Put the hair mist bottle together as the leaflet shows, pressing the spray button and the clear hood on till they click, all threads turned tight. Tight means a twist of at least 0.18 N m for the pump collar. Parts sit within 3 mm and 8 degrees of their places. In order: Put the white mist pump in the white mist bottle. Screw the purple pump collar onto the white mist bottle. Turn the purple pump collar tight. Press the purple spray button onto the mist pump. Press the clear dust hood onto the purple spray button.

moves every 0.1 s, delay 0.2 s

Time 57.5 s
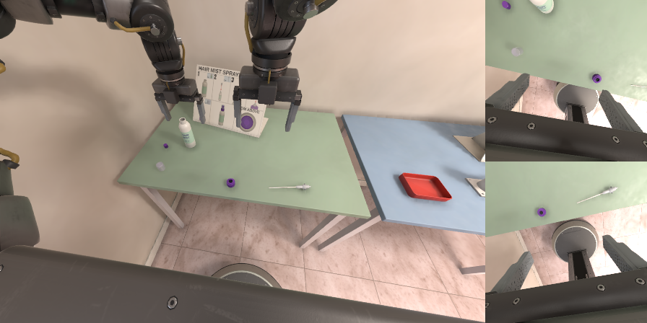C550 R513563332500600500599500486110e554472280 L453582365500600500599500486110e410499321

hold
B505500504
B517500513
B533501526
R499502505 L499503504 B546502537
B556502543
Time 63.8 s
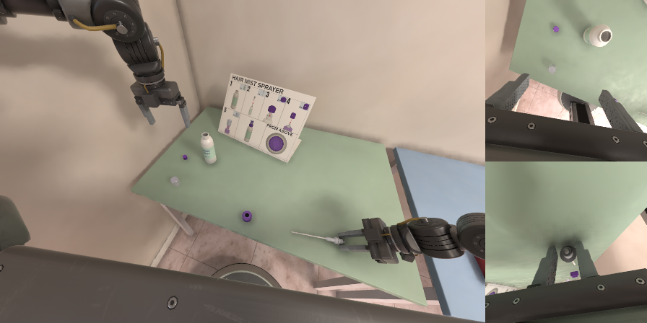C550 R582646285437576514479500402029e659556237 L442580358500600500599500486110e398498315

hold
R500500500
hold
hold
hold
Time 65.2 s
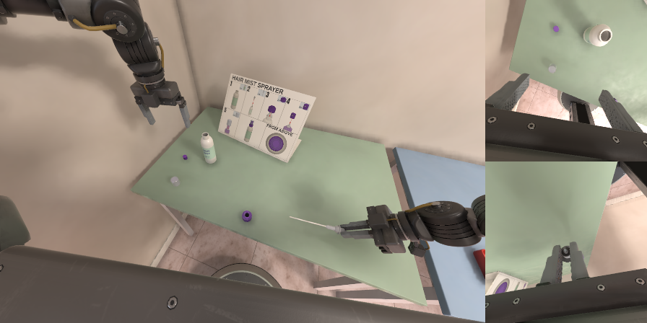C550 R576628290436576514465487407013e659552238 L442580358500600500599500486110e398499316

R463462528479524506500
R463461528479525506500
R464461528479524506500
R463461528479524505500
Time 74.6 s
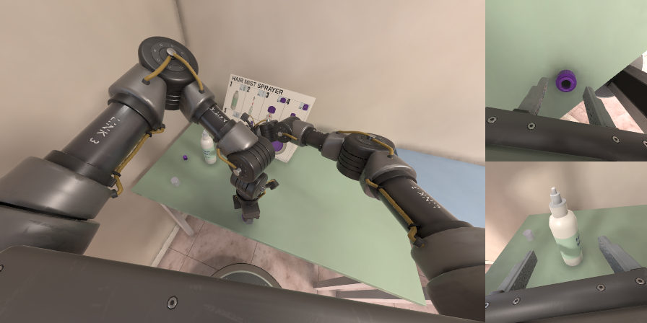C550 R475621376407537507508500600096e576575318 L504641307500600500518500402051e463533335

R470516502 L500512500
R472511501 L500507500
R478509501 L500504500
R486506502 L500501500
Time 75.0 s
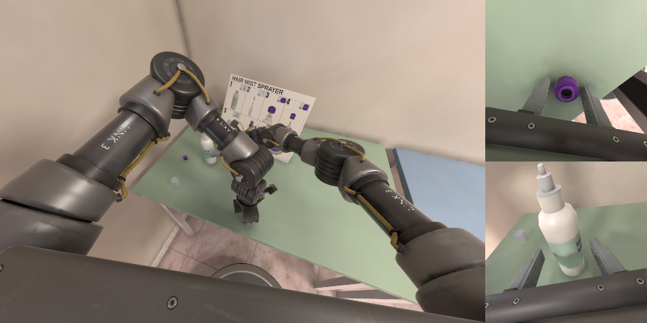C550 R465629377407537507508500600072e562580318 L504647307500600500518500402050e465539335

R491504501
R495501500
R497501500
L500500500
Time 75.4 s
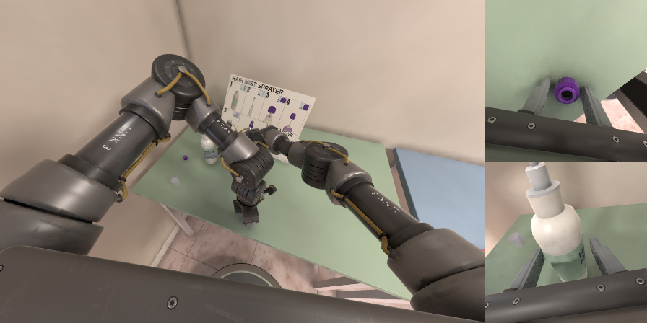C550 R459631378407537507508500600072e552581316 L504648307500600500518500402050e465540335

hold
hold
R500500500500500500460 L500500500500500500460
R500500500500500500460 L500500500500500500460
R500500500500500500460 L500500500500500500460
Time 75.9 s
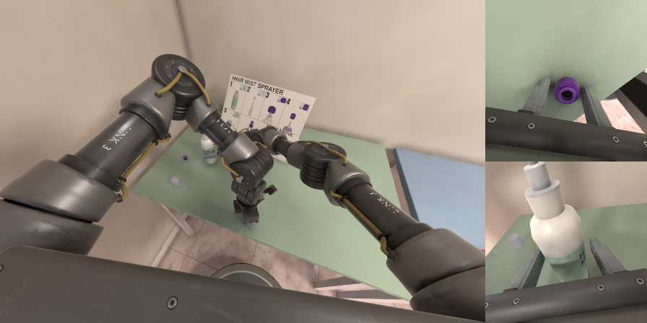C550 R459632378407537507508500600072e551581316 L504648307500600500518500402050e465540335

R500500500500500500460 L500500500500500500460
R500500500500500500490 L500500499500500500490
R500500500500500500490 L500500499500500500490
R500500500500500500490 L500497500500500500490
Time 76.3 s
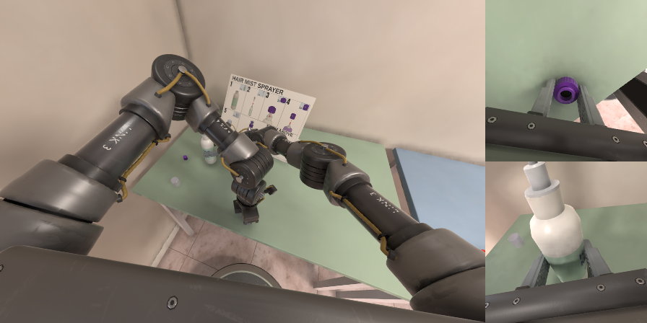C550 R459632378407537507508500600050e551581316 L504648307500600500518500402035e465540335

L499486501500499500500
L498472504500497500500
L493460513500492500500
L487455523500485500500e470459499
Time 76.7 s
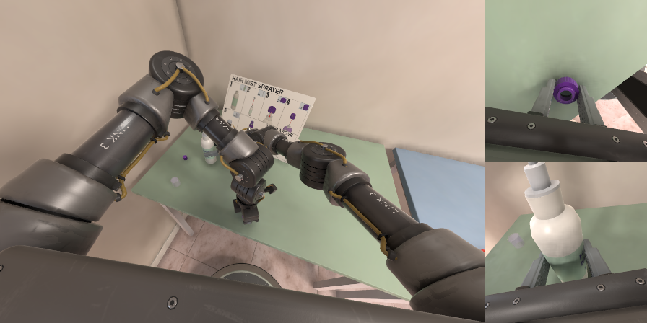C550 R459632378407537507508500600050e551581316 L504645307500600500519500402035e465539335

L481454532500479500500
L478457536499476500500
L478458538499475500500
L478459539500474501500
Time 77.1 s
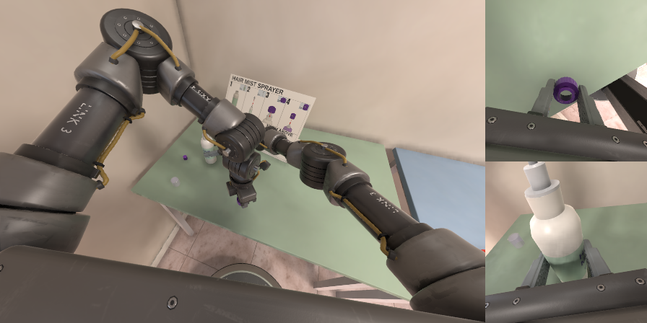C550 R459631378407537507508500600050e551581316 L499628317500600500539500408035e454524335

L478459539500474501500
L477460539500474500500e467475490
L476464541500475500500e469479490
L474468544500474500500e474484491
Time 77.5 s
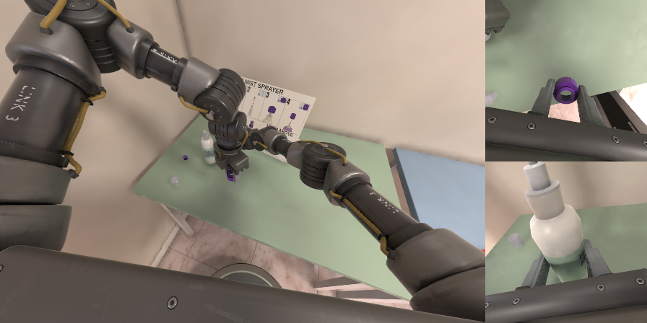C550 R459631378407537507508500600050e551581316 L490612331500600499568500426035e438514333

L473475547500475500500e478492494
L472480550500475500500e483495496
L470487551500476501500
L470491552501476501500
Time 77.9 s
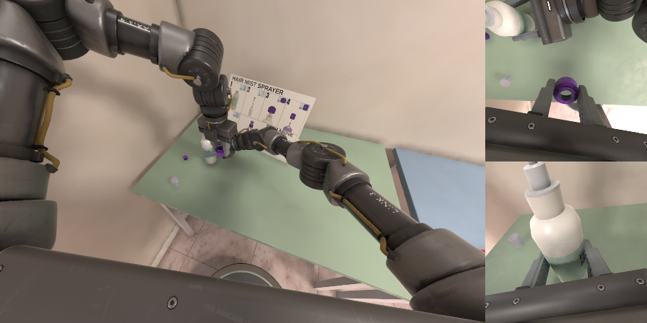C550 R459632378407537507508500600050e551581316 L480600349501600499588499453035e427507330

L470494552501476501500
L471495551501477500500
L475496543501481500500
L481498533501486500500
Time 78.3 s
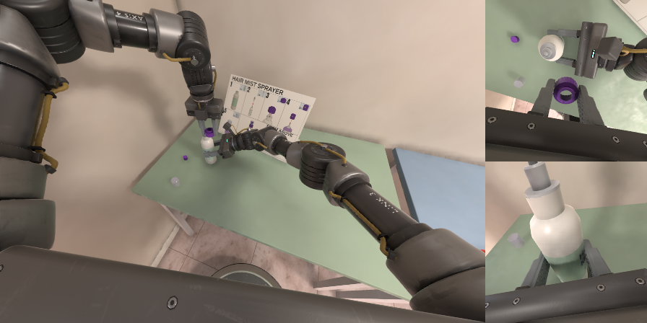C550 R459632378407537507508500600050e551581316 L469597369500600499599500484035e423509330

L489499519501492501500
hold
hold
hold
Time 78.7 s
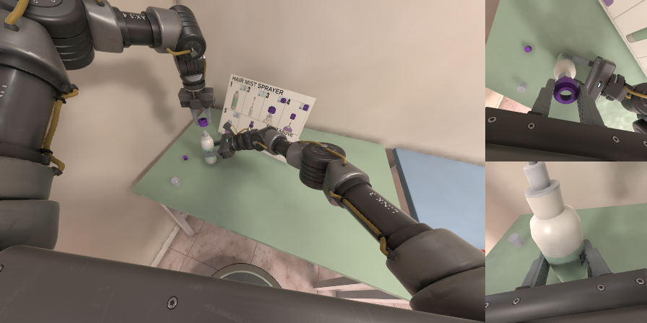C550 R459632378407537507508500600050e551581316 L462596380500600500600500501035e425512331

hold
L501508495500500500505
L501516491
L500522492e495509503
L500521497
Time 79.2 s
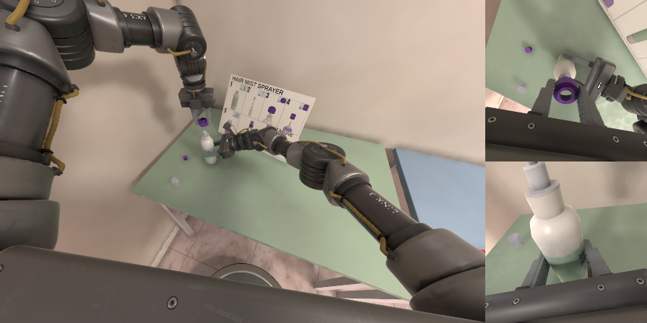C550 R459632378407537507508500600050e551581316 L462597380500600500600500501035e425512332

L500519499
L500515500
L500510500e497512504
L500507500e496512504
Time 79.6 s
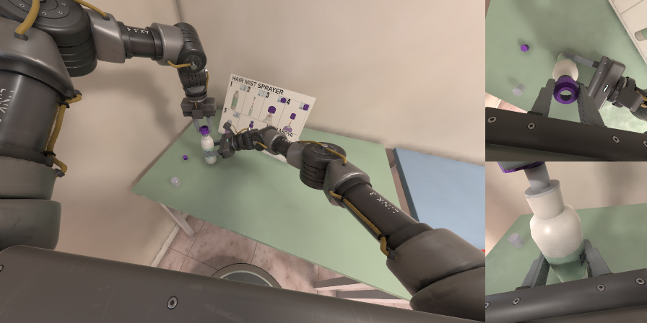C550 R459632378407537507508500600050e551581316 L463605378500600500600500501036e423516333

L500506500
L500506500
L500509499
L500512499
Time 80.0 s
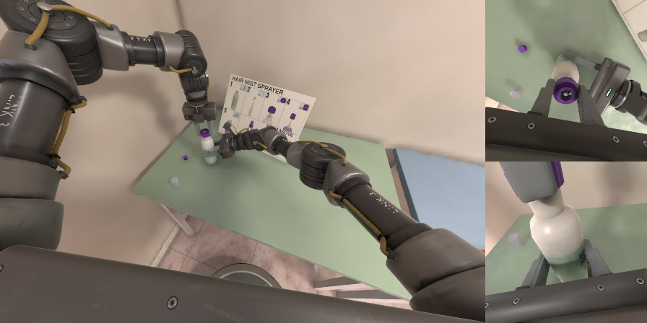C550 R459632378407537507508500600050e551581316 L463608378500600500600500501036e422520334

L499511500499500500505
hold
L500507501
hold
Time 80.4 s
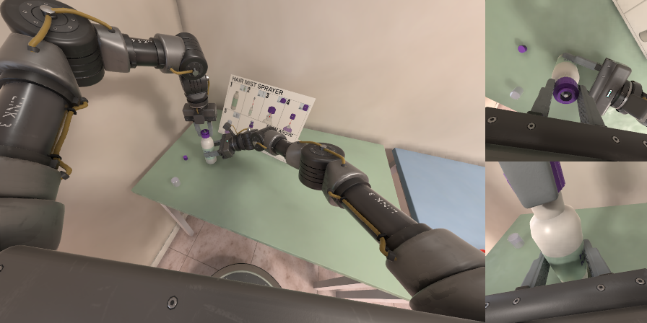C550 R459632378407537507508500600050e550582316 L462609378500600500600500501036e422521335

hold
hold
hold
L500502500500512500500
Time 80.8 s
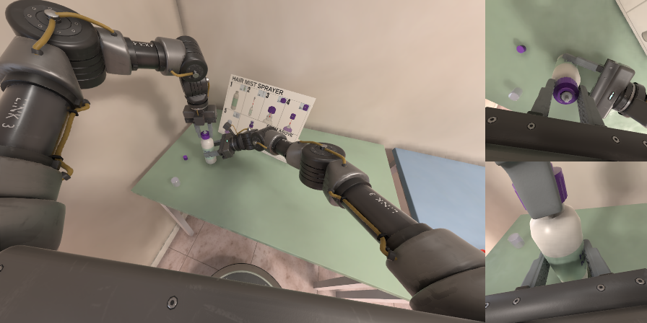C550 R459632378407537507508500600050e551581316 L462611378500600500600500501036e422522335

L500502500500526500500
L501502500500543500500
L501502500500555500500
L501502500500562500500
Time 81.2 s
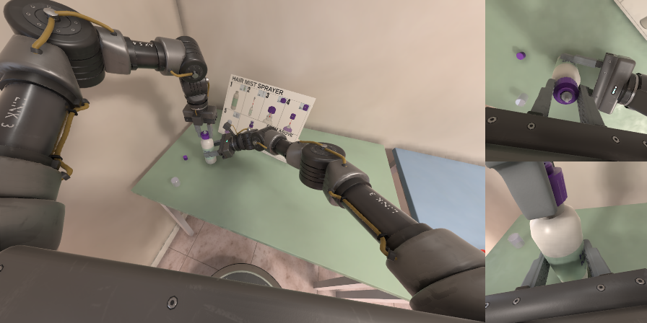C550 R459632378408537507508500600050e551581316 L462611378500600500598500480036e422521335

L500502500500564500500e501500500
L500502500500564500500e498504501
L500502500500565500500
L500502500500565500500e499501500
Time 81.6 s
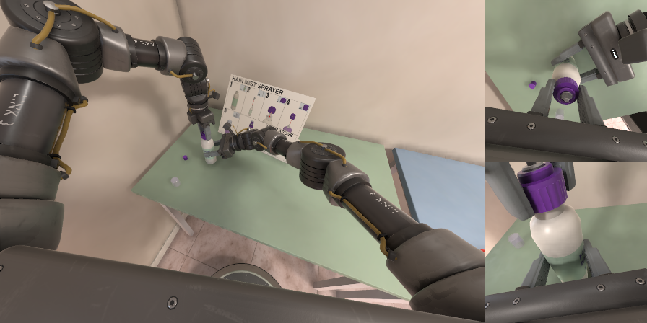C550 R459632378407537507508500600050e551581316 L462611378500600500554500416036e424519334

L500502500500565500500
L500502501500564500500e499504501
L500502501500565500500e499503501
L500502501500565500500
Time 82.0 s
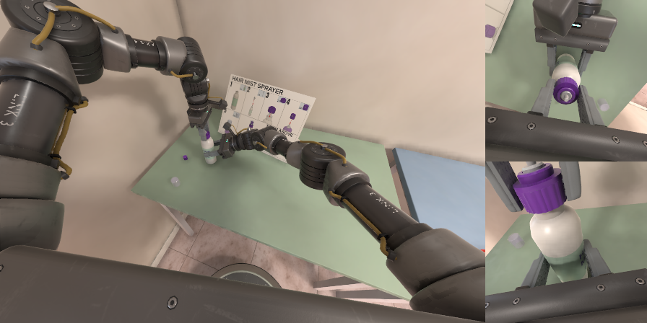C550 R459632378408537507508500600050e551581316 L462611378500600500473500404036e423519334

L500502500500565500500e498501500
L500502500501565500500
L500502501500564499500e497502500
L500502501500564499500e499501500
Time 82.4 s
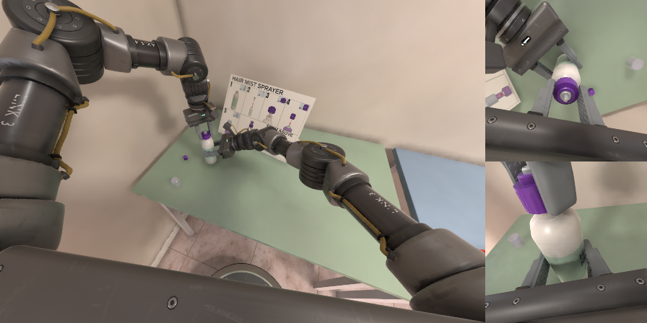C550 R459632378407537507508500600050e551581316 L462611378499600500410499457036e424519334

L500502501500564500500e499502500
L501502501500565500500e498502500
L501502501500565499500
L501502501500565499500e498501500
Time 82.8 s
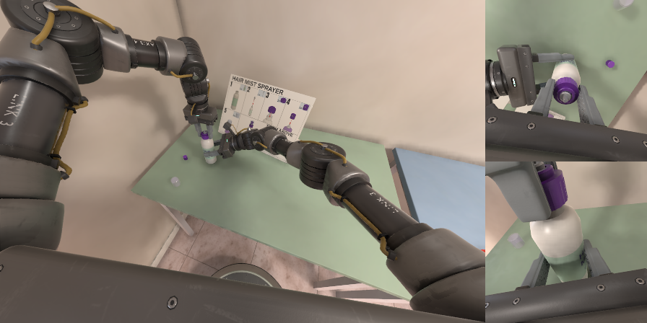C550 R459632378407537507508500600050e551581316 L462611378499600500408499538036e423519334

L500502500500565499500e498501500
L501502500500565500500e499503501
L501502500500565500500e499501500
L501502500500565500500
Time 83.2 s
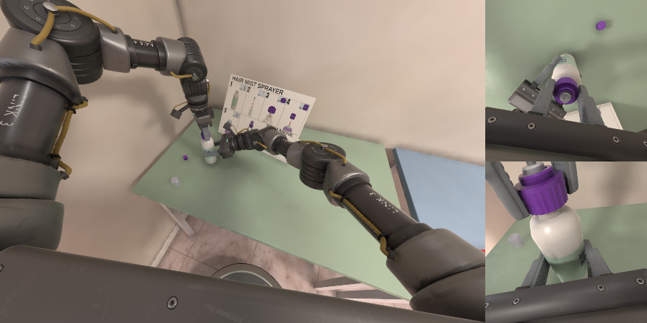C550 R459632378407537507508500600050e551581316 L462611378500600500468500595036e423519334

L501502500500563499500e503496499
L501502500499553500500
L501502500500540500510
L501502500500523500500
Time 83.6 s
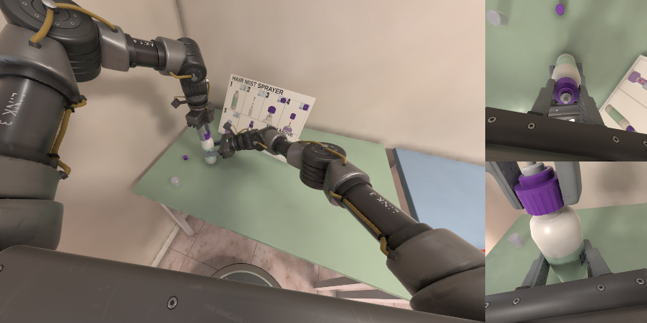C550 R459632378407537507508500600050e551581316 L462611378500600500548500588036e424518334

hold
hold
L500499500500498500500
L500498500500488500500
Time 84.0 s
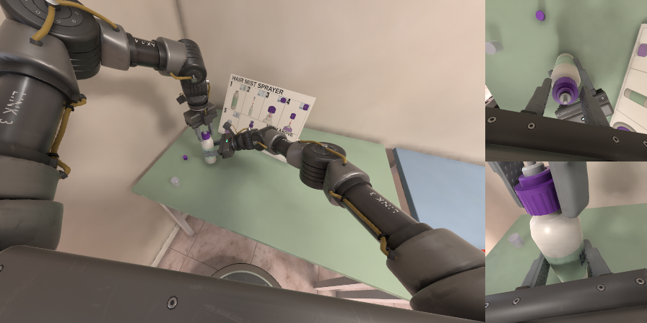C550 R459631378407537507508500600050e551581316 L463612378500600500570500571046e425517333

L500498500500476500500
L500499500500460500500
L500500499500448500500
L500500500500441500500
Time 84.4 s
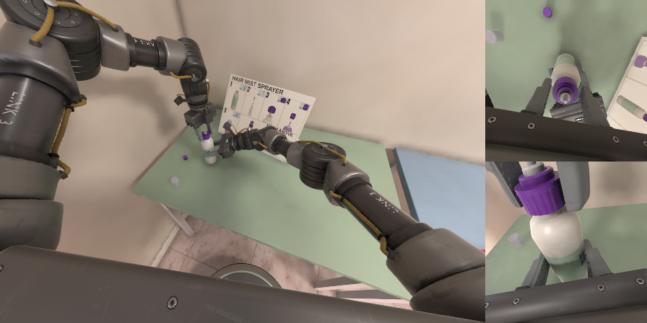C550 R459631378407537507508500600050e551581316 L462611378500600500554500584046e424517334

L500500500500440500500
L500500500500441500500
L500500499500440500500e496509502
L500500500500440500500e499503501
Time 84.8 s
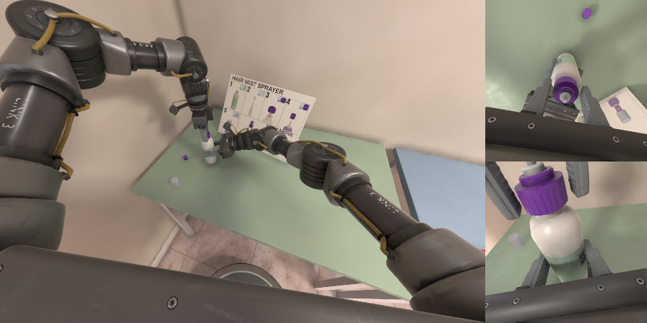C550 R459631378407537507508500600050e551581316 L463611378500600500481500598046e422522335

L500500500500440500500
L500500500500440500500e501499500
L500500500500440500500
L500500500500440500500e503497500
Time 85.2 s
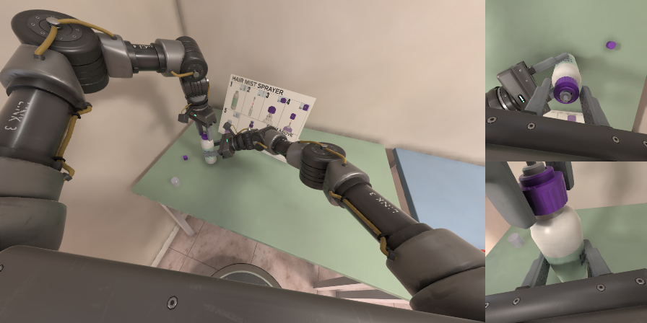C550 R459632378407537507508500600050e551581316 L463611378500600500417500555046e421524335

L500500500500440500500e503497500
L500500500500440500500
L500499499500440500500e501499500
L500500500500440500500e500500500
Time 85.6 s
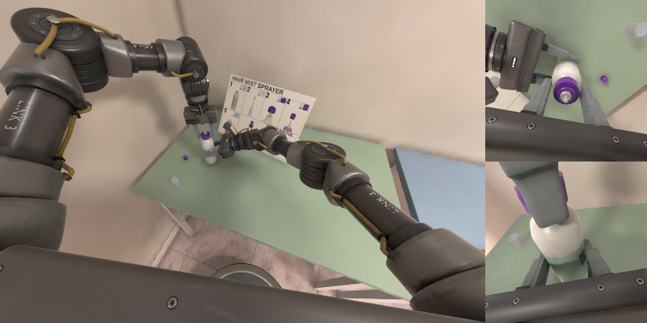C550 R459632378407537507508500600050e551581316 L462611378500600500402500479046e421524335

L500500500500440500500e503497500
L500500500500440500500
L500500499500440500500e501499500
L500500500500439500500
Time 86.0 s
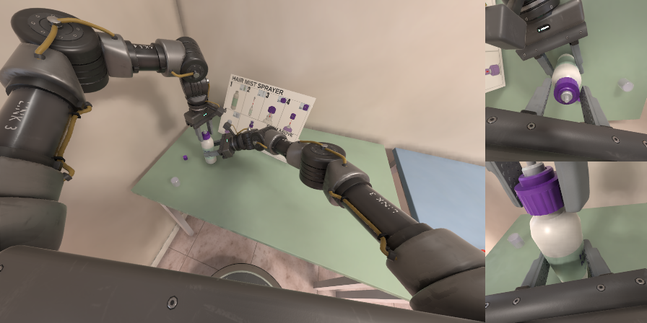C550 R459632378407537507508500600050e551581316 L462611378500600500446500416046e421524335

L500500500500440500500e502498500
L500500500500440500500e500500500
L500500500500442500496e501499500
L500500499500452500500
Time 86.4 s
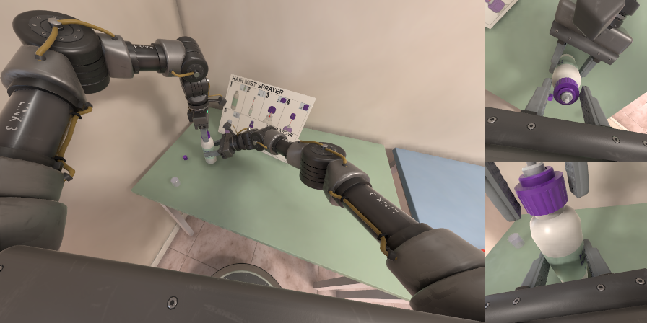C550 R459632378407537507508500600050e551581316 L462611378500600500523500403046e421525336

L500500500500465500496e500500500
L500500500500479500496
L500499500500490500496
L500500499500497500496
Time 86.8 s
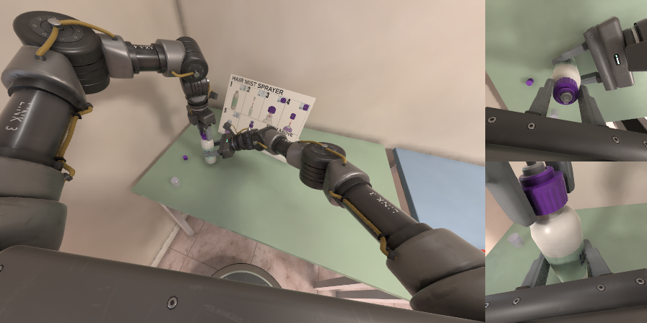C550 R459632378408537507508500600050e551581316 L462611378500600500574500432038e421525336

L500500500500499500496
hold
L500500500500500500496
hold
L500500500500506500500
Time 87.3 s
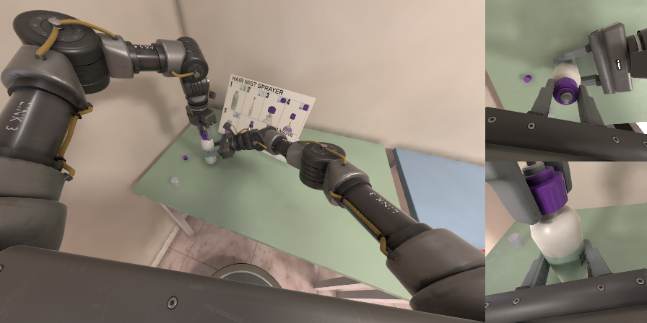C550 R459632378407537507508500600050e551581316 L462611378500600500577500437036e421525336

L500500500500517500500
L500500500500533500500
L500500500500549500500e504489497
L500500500500558500500
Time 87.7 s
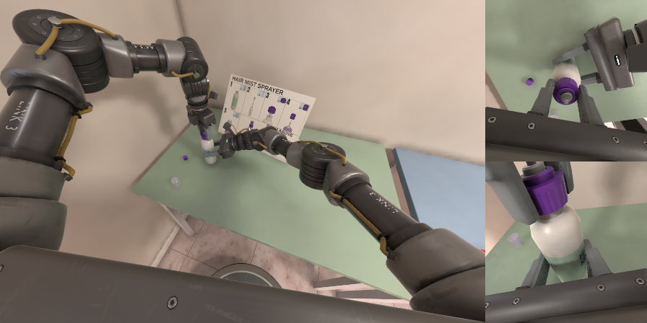C550 R459632378408537507508500600050e551581316 L462611378500600500568500426036e421524335

L500500500500562500500
L500500500500563500500e503494499
L500500500500563500500e501499500
L500500500500563500500
